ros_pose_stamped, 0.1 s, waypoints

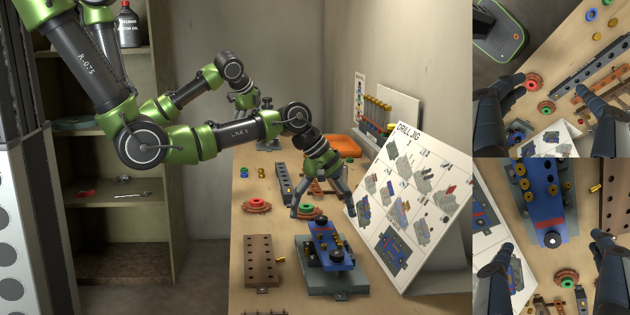R 631 -79 100, 1 0 -100, -98 17 -1, 122, tips 0 -70 147, 12 69 148, -12 69 148. L 482 298 201, 0 0 -100, 77 64 0, 78, tips 0 48 146, 12 -47 147, -12 -47 147. Base. Camera 410 -1038 531, 2 96 -29, 100 -3 -4
right_pose: {position: {x: 0.6310, y: -0.0786, z: 0.0996}, orientation: {x: -0.643, y: 0.766, z: -0.003, w: 0.001}}
right_gripper: {position: 0.1222}
right_thumb: {thumb_x: 0.0000, thumb_y: -0.0704, thumb_z: 0.1472}
right_index: {index_x: 0.0115, index_y: 0.0689, index_z: 0.1482}
right_middle: {middle_x: -0.0115, middle_y: 0.0689, middle_z: 0.1484}
left_pose: {position: {x: 0.4819, y: 0.2975, z: 0.2005}, orientation: {x: 0.424, y: 0.905, z: 0.000, w: 0.002}}
left_gripper: {position: 0.0782}
left_thumb: {thumb_x: 0.0000, thumb_y: 0.0481, thumb_z: 0.1457}
left_index: {index_x: 0.0115, index_y: -0.0473, index_z: 0.1466}
left_middle: {middle_x: -0.0115, middle_y: -0.0471, middle_z: 0.1465}
base: {forward: 0.0000, left: 0.0000, turn_left: 0.000}

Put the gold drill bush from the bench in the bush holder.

right_pose: {position: {x: 0.6306, y: -0.0788, z: 0.0988}, orientation: {x: -0.643, y: 0.766, z: -0.003, w: 0.001}}
right_gripper: {position: 0.1261}
right_thumb: {thumb_x: 0.0000, thumb_y: -0.0726, thumb_z: 0.1454}
right_index: {index_x: 0.0115, index_y: 0.0718, index_z: 0.1469}
right_middle: {middle_x: -0.0115, middle_y: 0.0716, middle_z: 0.1466}
left_pose: {position: {x: 0.4818, y: 0.2970, z: 0.2007}, orientation: {x: 0.424, y: 0.905, z: 0.000, w: 0.002}}
left_thumb: {thumb_x: 0.0000, thumb_y: 0.0471, thumb_z: 0.1457}
left_middle: {middle_x: -0.0115, middle_y: -0.0475, middle_z: 0.1465}
base: {forward: -0.0006, left: 0.0000, turn_left: 0.000}
